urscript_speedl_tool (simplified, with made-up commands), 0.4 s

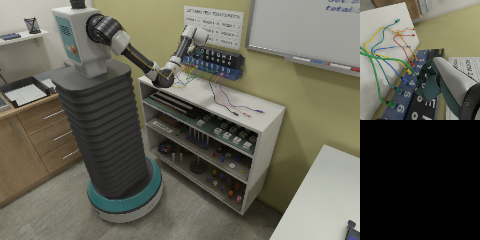R 103 509 1376, 43 81 40, -72 4 69, 1, tips 18 35 107, 21 56 108, 7 46 62, -11 43 55, -22 42 51. Base. Camera 1549, -2 58 81, 100 3 0

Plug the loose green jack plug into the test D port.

speedl(in_tool([-0.021, 0.003, 0.015, 0.00, 0.00, 0.02]), a=5)
rq_move(255)
set_thumb([0.000, 0.000, 0.000])
set_index([0.000, 0.000, 0.000])
set_middle([0.000, 0.000, 0.000])
set_ring([0.000, 0.000, 0.000])
set_little([0.000, 0.000, 0.000])
set_base([0.000, 0.000, 0.000])
